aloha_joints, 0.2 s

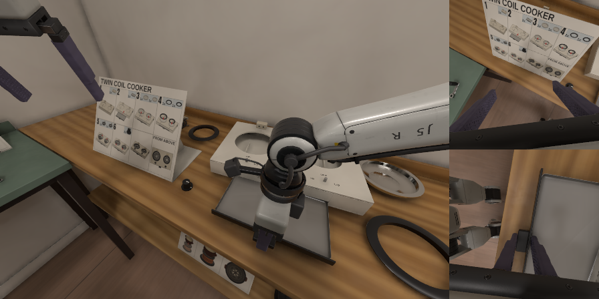R joints 122 13 -118 112 -63 62 4, 352 -29 35, -3 0 -100, 98 -19 -3, 31. L joints -6 118 41 101 109 -100 46, 407 424 315, 34 17 -93, 35 -94 -4, 128. Torso joints 325. Base. Head 13 37. Camera 154 19 428, 77 18 -61, 23 -97 0
[-0.100, 2.064, 0.713, 1.769, 1.898, -1.754, 0.800, 1.00, 2.138, 0.235, -2.065, 1.952, -1.100, 1.090, 0.077, 0.24, 0.325, 0.000, 0.000, 0.000, 0.229, 0.652]

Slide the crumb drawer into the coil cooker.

[-0.101, 2.063, 0.712, 1.768, 1.898, -1.754, 0.799, 1.00, 2.129, 0.241, -2.065, 1.936, -1.103, 1.100, 0.035, 0.00, 0.325, 0.000, 0.000, 0.000, 0.229, 0.652]
